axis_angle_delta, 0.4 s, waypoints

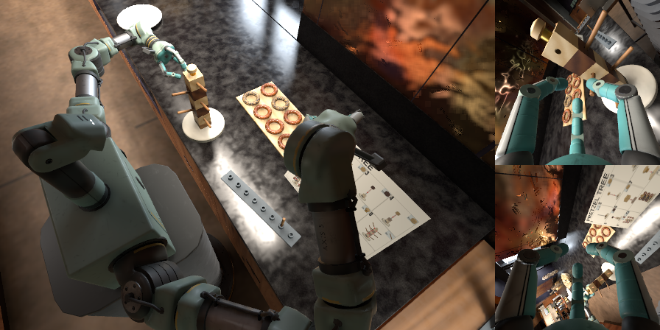R 521 -164 1428, 68 37 -64, -73 23 -64, 33, tips 0 -25 146, 21 12 147, -21 13 147. L 420 497 1135, 26 -94 -24, -91 -16 -38, 34, tips 0 25 146, 22 -13 146, -22 -13 147. Base. Camera 174 -362 1888, 27 42 -87, 84 -54 1

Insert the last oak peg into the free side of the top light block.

right position: -0.1 0.0 0.0; gripper: 3.3; thumb: 0.0 0.0 -0.1; index: 0.0 0.0 0.0; middle: -0.1 0.0 -0.1
left position: -1.2 -8.5 12.6; rotation: 0.60 -0.63 -0.50 25.6; gripper: 3.4; thumb: 0.0 0.0 -0.1; index: 0.0 0.0 0.0; middle: 0.0 -0.1 -0.1
base: 0.0 0.0 0.0
